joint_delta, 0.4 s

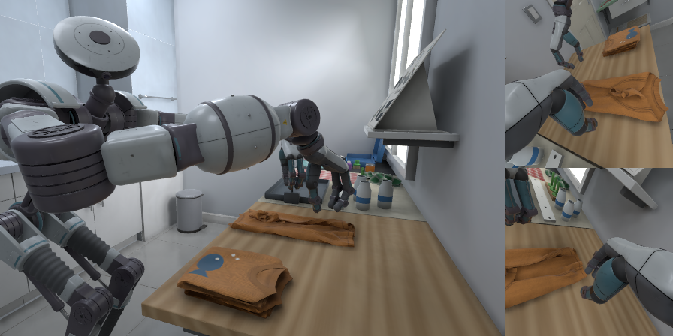R joints 117 42 -74 87 75 -63 12, 899 -149 125, 1 0 -100, 84 54 1, 32, tips 21 32 153, 30 84 154, 6 85 154. L joints 120 45 -79 95 98 -60 -18, 800 91 120, 1 -3 -100, -41 91 -3, 33, tips 22 -31 153, 30 -83 155, 6 -85 154. Torso joints 286. Base. Camera 816 -886 358, -15 97 -19, 99 15 1

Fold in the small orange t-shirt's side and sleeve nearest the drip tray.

R500500500500500500500501t500500500i500500500m500501500 L456505530499571485347488t500494500i500508500m500507500 B500500500
